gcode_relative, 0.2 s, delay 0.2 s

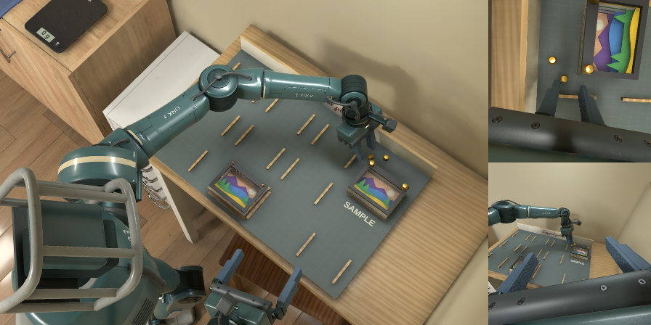R 376 -17 1288, 51 82 -26, 84 -42 34, 110. L 638 343 956, 21 -27 -94, -78 -63 1, 30. Base. Camera 381 -289 2379, -3 40 -92, 100 -5 -5

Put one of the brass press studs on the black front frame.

T2 G91 G1 X1.7 Y-1.0 Z-9.3
